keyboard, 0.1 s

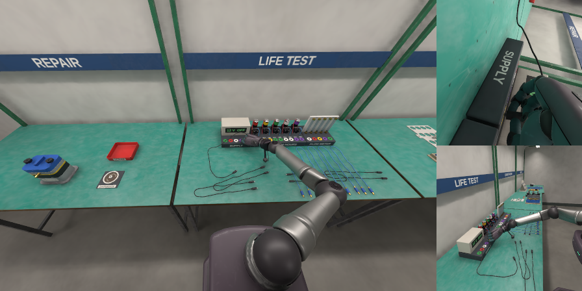R 206 734 734, -6 46 89, -100 -7 -3, 0, tips 10 42 103, 19 61 108, 6 45 62, -10 43 56, -22 42 51. Base. Camera 785, 0 74 67, 100 0 0

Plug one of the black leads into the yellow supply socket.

> a3 r3 thumb -1 -1 1 index 0 1 2 middle 0 0 1
